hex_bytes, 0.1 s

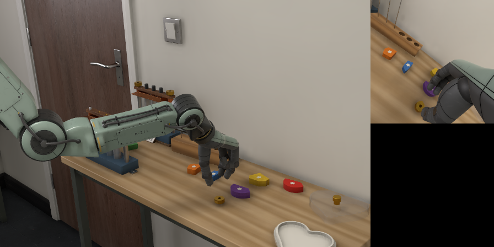R 52 664 1306, 0 100 1, 70 -1 72, 40, tips 19 26 148, 31 86 150, 8 85 150, -14 48 80. Base. Camera 749, -2 36 93, 100 5 0

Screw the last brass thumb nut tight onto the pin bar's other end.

7F8801859800800800A6C800800800800800800800800800800800800800800800
